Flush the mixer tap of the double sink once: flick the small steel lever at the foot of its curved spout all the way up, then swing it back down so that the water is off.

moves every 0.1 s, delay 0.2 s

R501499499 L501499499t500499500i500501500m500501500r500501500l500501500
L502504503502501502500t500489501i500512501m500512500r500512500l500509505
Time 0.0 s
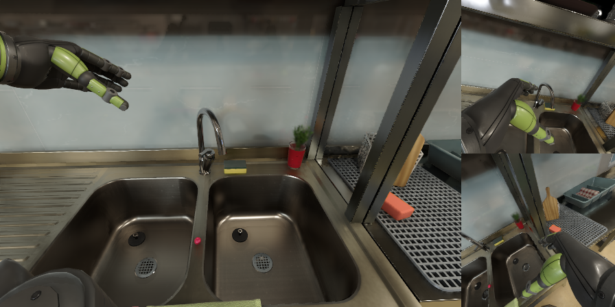C530 R579535299438567540567519572096t515488623i521606624m504606625r487607622l472604602e623548212 L454522343570561536533517407096t515512623i521394624m504394625r487393622l472396602e384557284

L504511509504501505500i500513501l500508504
L506521517506501507500t500485501i500513501m500512500r500512500
L508531525508502510500t500487500i500512500m500512500r500512500l501510504
L509536530509503511500t500487500i500511500m500512500r500512500l500513502
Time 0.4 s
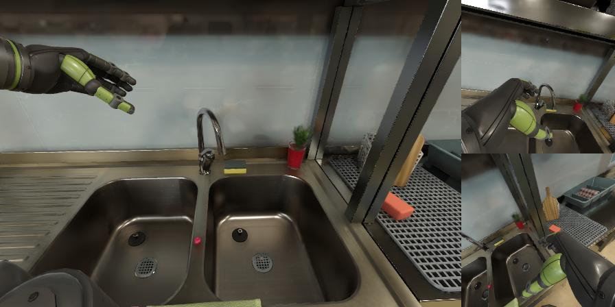C530 R579535299438567540567519572096t515488623i521606624m504606625r487607622l472604602e623548212 L455525346568563538531522408082t515502624i521406625m504405625r487404622l472404607e384558284

L509538532510502511500t500488500i500510500m500512500r500512500l500513501
L509539532510502512500t500488500i500511500m500512500r500512500l500510500
L509539531510502512500t500490500i500510500m500511500r500511500l500503499
L510539531510502512500t500497500i500503500m500501500r500506500l500504500e501502506
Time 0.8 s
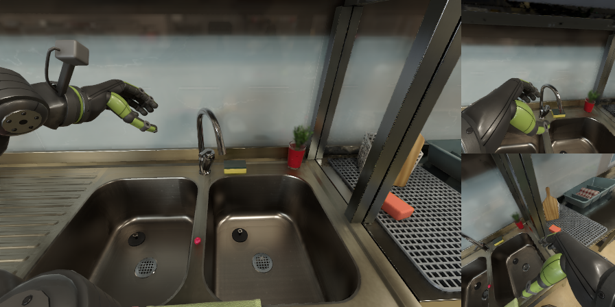C530 R579535299438567540567519572096t515488623i521606624m504606625r487607622l472604602e623548212 L458542360559567544523539411053t515487624i521419626m504419625r488418622l473420609e383563280

L510540532510502511500t501485497i500508498m500504499r500504500l500504500e502503511
L510540533510502511500t500498499i500504499e503503516
L509540532509502512500t501488498i500509499m500506499e505506521
L510540531509502512500t499505501i500498501m500499500
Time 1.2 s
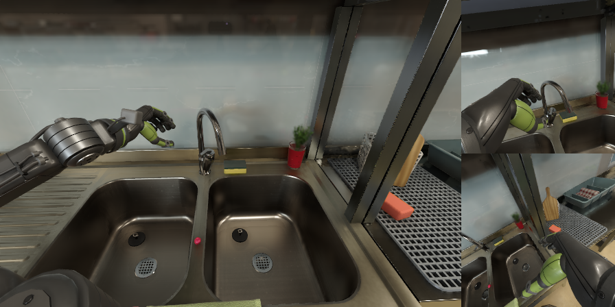C530 R579535299438567540567519572096t515488623i521606624m504606625r487607622l472604602e623549212 L462560374549569552511555417033t516475623i521429625m504426625r488427622l473424609e384564282

L510539531510503511500m500500501
L510537530510503512500
L509536529510502512500
L508531525510502512500
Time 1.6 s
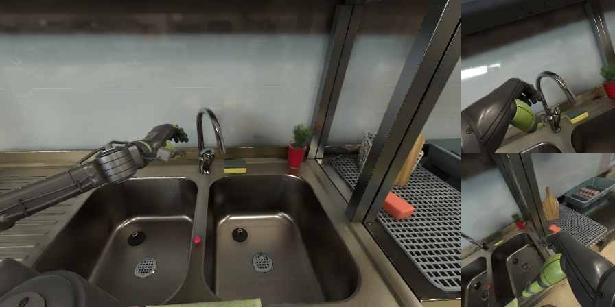C530 R579534299438567540567519572096t515488623i521606624m504606625r487607622l472604602e623548212 L466577389540569560497567426033t515476624i521429625m504427625r488428622l473425609e386566292

L507526519510503512500
L504519513508502510500
L503511509506502507500
L502505504504501504500
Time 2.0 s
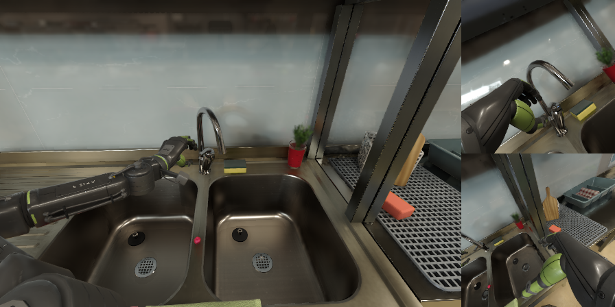C530 R579534299438567540567519572096t515488623i521606624m504606625r487607622l472604602e623548212 L469591400530566569481575436035t515478624i521429625m504428625r488428622l473425609e390568302

hold
hold
hold
hold
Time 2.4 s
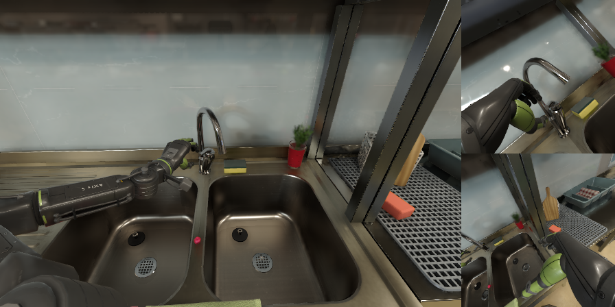C530 R579534299438567540567519572096t515488623i521606624m504606625r487607622l472604602e623548212 L469593402528564571477577440035t515478624i521429625m504428625r488428622l473425609e392569305

hold
L500497498
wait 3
L501501502
L502504506e504495508
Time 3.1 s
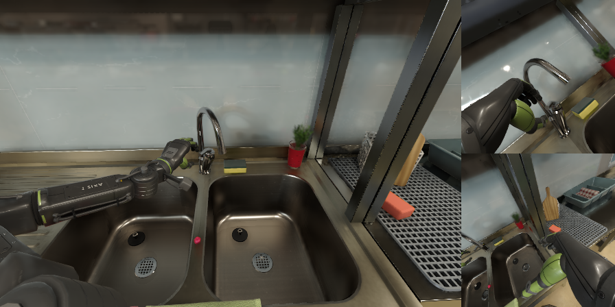C530 R579534299438567540567519572096t515488623i521606624m504606625r487607622l472604602e623548212 L469593402528564571477577440035t515478624i521429625m504428625r488428622l473425609e392569305

L503506510e507489514
L505508514e509489517
L507508517e512489521
R500499498 L508504518501500500500e514487522
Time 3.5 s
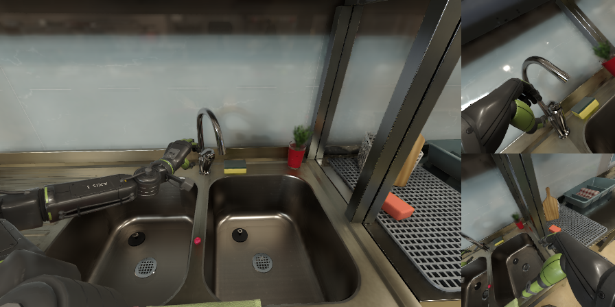C530 R579535299438567540567519572096t515488623i521606624m504606625r487607622l472604602e623548212 L470596405528564571477577440035t515478624i521429625m504428625r488428622l473425609e394567308

L508503518
L508500518
L507498515
L505494511
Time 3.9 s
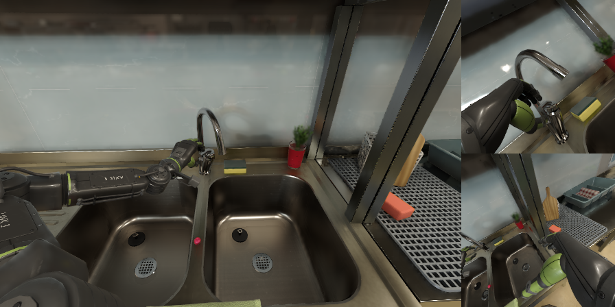C530 R579535299438567540567519572096t515488623i521606624m504606625r487607622l472604602e623548212 L474599413528564571477577440035t515478624i521429625m504428625r488428622l473425609e399562317

L504488508
L503483507
L504479507t500497500
L504479507t500495500
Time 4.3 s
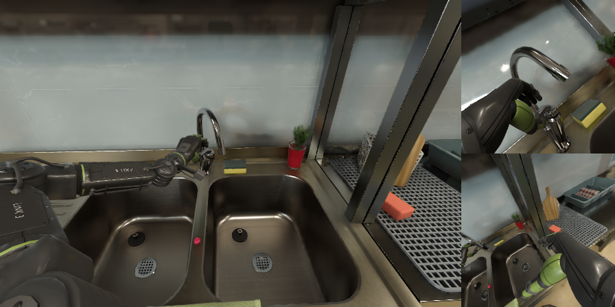C530 R579535299438567540567519572096t515488623i521606624m504606625r487607622l472604602e623548212 L476598419528565571477576440038t515481624i521429625m504428625r488428622l473425609e403560321

L503480507t500494500
L503482506t500491500
L503484505t500490499
L502487504t499489499
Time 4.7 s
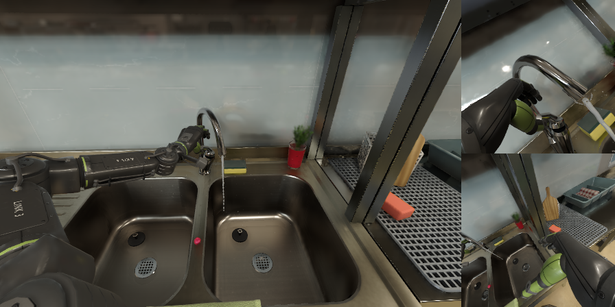C530 R579535299438567540567519572096t515488623i521606624m504606625r487607622l472604602e623548211 L478590423528564571477576440041t515484625i521429625m504428625r488428622l473425609e404559323

Lt499486498
Lt498482498
L500494500t498479497
Lt498477496
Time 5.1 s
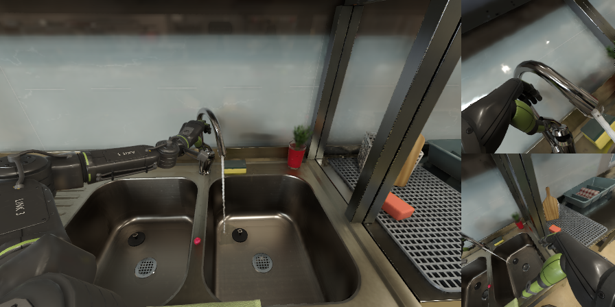C530 R579535299438567540567519572096t515488623i521606624m504606625r487607622l472604602e623548212 L478587425528565571477576440046t516489626i521429625m504428625r488428622l473425609e405559324

Lt498475496
Lt497474495
Lt497473494
Lt497471494
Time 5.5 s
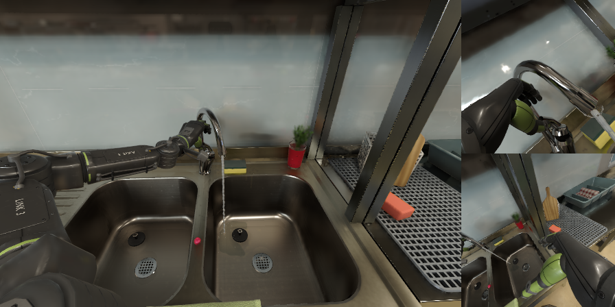C530 R579535299438567540567519572096t515488623i521606624m504606625r487607622l472604602e623548212 L478587425528565571477576439045t517488625i521429625m504428625r488428622l473425609e405559324

Lt497470493
Lt497469493
Lt498468492
L498496497t498467491
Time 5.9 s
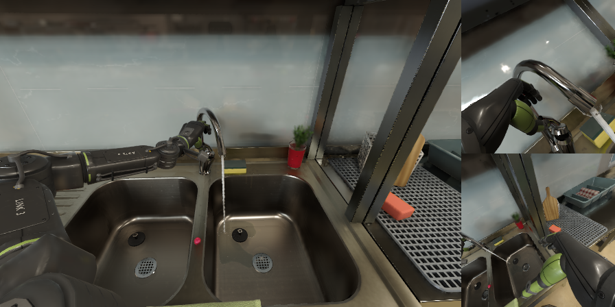C530 R579535299438567540567519572096t515488623i521606624m504606625r487607622l472604602e623548212 L479587425528565571477576439043t516486625i521429625m504428625r488428622l473425609e405559324

L496502492t498466491
L494509487t498468491
L492515483
L491520481t497484494
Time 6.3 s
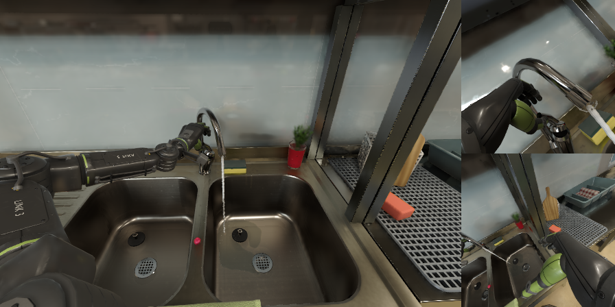C530 R579535299438567540567519572096t515488623i521606624m504606625r487607622l472604602e623548211 L478589423528565571477576439033t516476624i521429625m504428625r488428622l473425609e404559323

L491523481t497495498
L493523482t499514505m500503499
L495523485t501523508m500505499
L496520489t502522507
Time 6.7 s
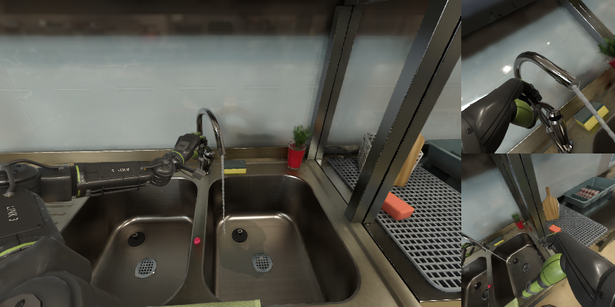C530 R579535299438567540567519572096t515488623i521606624m504606625r487607622l472604602e623548212 L475597417528563572478577441012t514452616i521427626m504424626r488428622l473425609e401561320

L498516492t502514503m501506499
L499512494
Li499503500m501508498
L500503496t500501500i499504499m501511497
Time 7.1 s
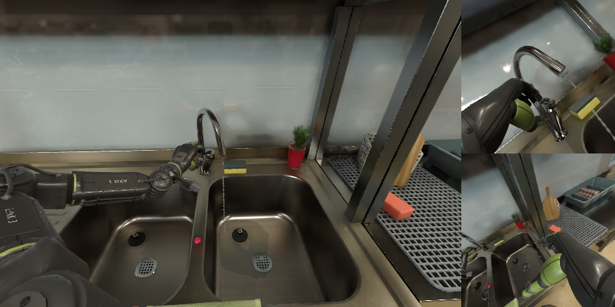C530 R579535299438567540567519572096t515488623i521606624m504606625r487607622l472604602e623548212 L473603412528563573478578441036t515475624i521427626m503423626r488428622l473425609e400562318

L499494494i499506499m501513497
L497486489m501513497
L495479482t500504500i500501500m501507498r500497500l500497500e485500481
L492473475t500515500i500484500m501488500r500487500l500486500e483498476
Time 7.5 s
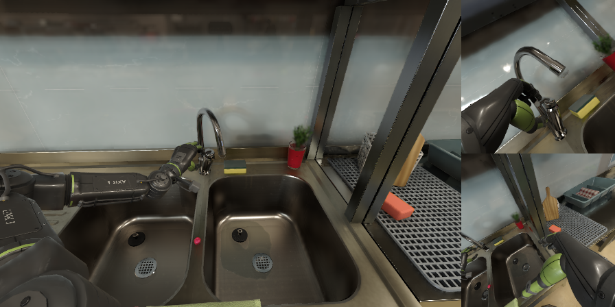C530 R579535299438567540567519572096t515488623i521606624m504606625r487607622l472604602e623548212 L473602411528563572478577441036t515478624i521428625m504426625r488428622l473425609e399562317

L490471470t500527500i500471501m500475503r500475500l500476496e481498470
L489471468t500527499i500470499m500466502r500471500l500477493e482501467
L489471466t500519499i500482499m499473501r500479499l500487494e484499466
L491474468t500511498i500491498m500483499r500489499l500493496
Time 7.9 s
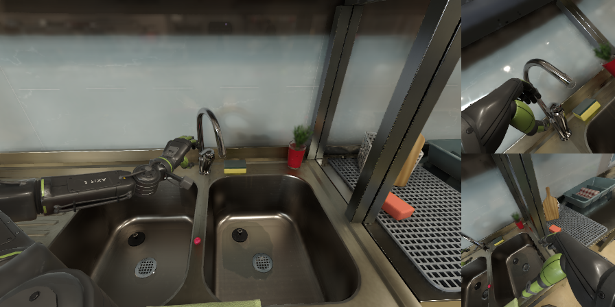C530 R579535299438567540567519572096t515488623i521606624m504606625r487607622l472604602e623548212 L469591402528564572477577440058t515491625i521415626m505421625r487415622l472411609e392562306

L493478471l499494497
L496483477m500498499r500498500
L498488483
L500493491
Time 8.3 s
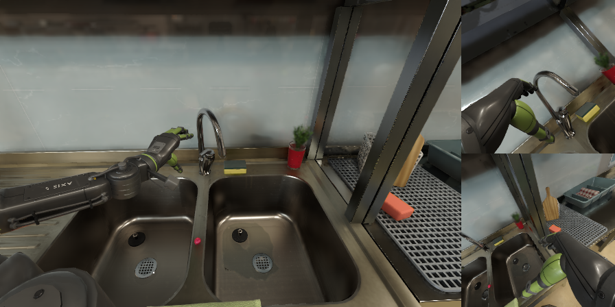C530 R579535299438567540567519572096t515488623i521606624m504606625r487607622l472604602e623549212 L465581388528564572477577440096t515512623i521396625m504394626r487394621l473399604e386561292

L500497496
hold
hold
hold
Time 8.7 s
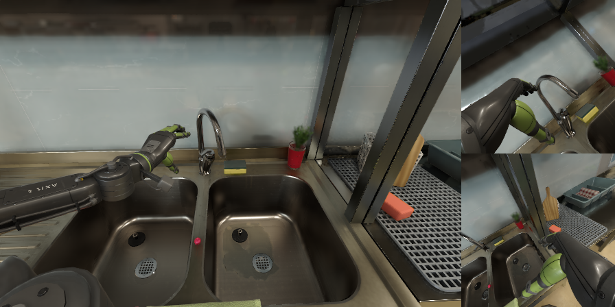C530 R579535299438567540567519572096t515488623i521606624m504606625r487607622l472604602e623549212 L464578384528564572477577440096t515512623i521396625m504394625r487393621l472395602e385559288

hold
hold
hold
hold
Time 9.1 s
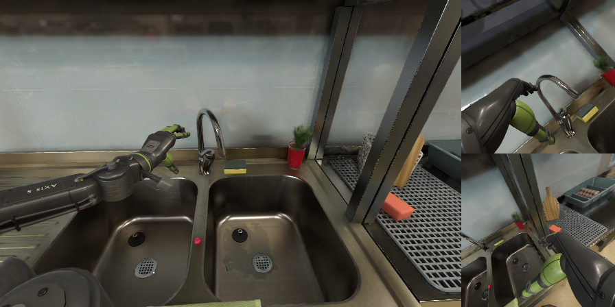C530 R579535299438567540567519572096t515488623i521606624m504606625r487607622l472604602e623549212 L464578384528564572477577440096t515512623i521396625m504394625r487393621l472395602e385559288

hold
hold
hold
hold
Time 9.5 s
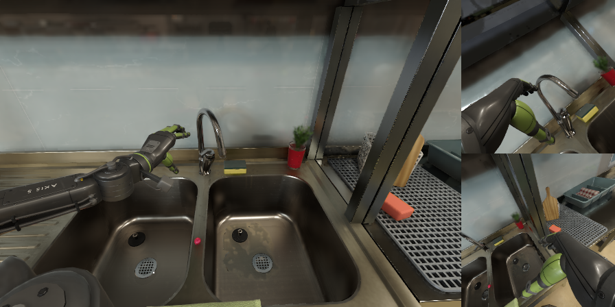C530 R579535299438567540567519572096t515488623i521606624m504606625r487607622l472604602e623549212 L464578384528564572477577440096t515512623i521396625m504394625r487393621l472395602e385559288

hold
hold
hold
hold
